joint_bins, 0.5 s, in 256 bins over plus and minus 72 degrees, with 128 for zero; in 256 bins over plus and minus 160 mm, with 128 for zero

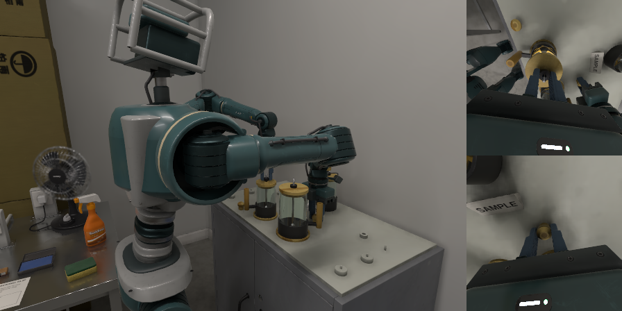R joints 90 7 -115 64 -78 68 51, 538 -34 35, 0 0 -100, 6 -100 0, 26. L joints 109 33 -110 108 -77 76 -45, 421 108 169, 0 0 -100, 89 -45 0, 19. Torso joints 484. Base. Camera -146 -695 487, 46 86 -23, 88 -48 -2

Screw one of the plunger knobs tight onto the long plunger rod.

128 128 128 128 128 128 128 1 127 128 128 128 127 127 128 75 128 128 128 128
